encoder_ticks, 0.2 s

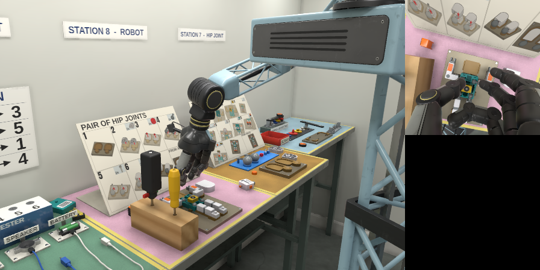R joints 35 102 58 124 -134 67 156, 523 215 99, 22 12 -97, 57 -82 3, 28, tips 0 -27 176, 30 46 178, 0 24 178, -30 -25 119. Torso joints 820. Camera -384 599 510, 87 -42 -27, -43 -90 1
2452,3213,2709,3455,526,2814,3828,28,0,-27,176,30,46,178,0,24,178,-30,-25,119,820

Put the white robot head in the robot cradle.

2464,3168,2687,3460,555,2759,3715,28,0,-27,176,30,47,178,0,24,179,-30,-25,119,821
